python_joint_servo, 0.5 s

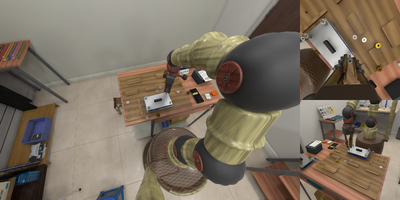R joints 6 -9 27 114 0 47 -66, 439 -41 113, 0 0 -100, 87 -50 0, 16. Torso joints 110. Camera 38 177 763, 46 -10 -88, -21 -98 0
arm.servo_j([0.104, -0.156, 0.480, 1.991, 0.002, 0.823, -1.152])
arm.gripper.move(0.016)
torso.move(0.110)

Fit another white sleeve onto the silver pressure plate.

arm.servo_j([0.104, -0.145, 0.495, 1.995, 0.001, 0.793, -1.152])
arm.gripper.move(0.011)
